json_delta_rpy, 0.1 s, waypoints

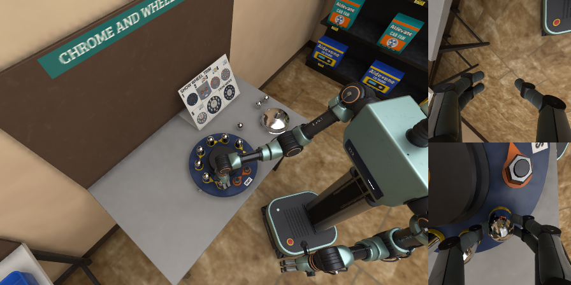R 590 -215 78, 1 0 -100, -33 94 0, 35, tips 0 -26 145, 12 27 146, -12 26 146. L 412 252 161, 35 0 -94, -91 25 -33, 52, tips 0 35 146, 12 -34 146, -12 -34 146. Base. Camera 739 216 1292, -12 -49 -87, -97 24 0

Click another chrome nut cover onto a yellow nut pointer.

{"right": {"position": {"x": -0.5, "y": -1.3, "z": 4.3}, "rotation": {"roll": -0.3, "pitch": -0.2, "yaw": -0.5}, "grip": 0.16, "thumb": {"thumb_x": 0.0, "thumb_y": 22.0, "thumb_z": -8.0}, "index": {"index_x": 0.0, "index_y": -17.8, "index_z": -4.4}, "middle": {"middle_x": 0.0, "middle_y": -17.6, "middle_z": -5.3}}, "left": {"position": {"x": 2.5, "y": -0.8, "z": -0.3}, "rotation": {"roll": 0.3, "pitch": 0.6, "yaw": 0.0}, "thumb": {"thumb_x": 0.0, "thumb_y": -0.6, "thumb_z": 0.1}, "index": {"index_x": 0.0, "index_y": -0.3, "index_z": 0.0}, "middle": {"middle_x": 0.0, "middle_y": 0.1, "middle_z": 0.1}}, "base": {"forward": -0.3, "left": 0.1, "turn_left": 0.0}}
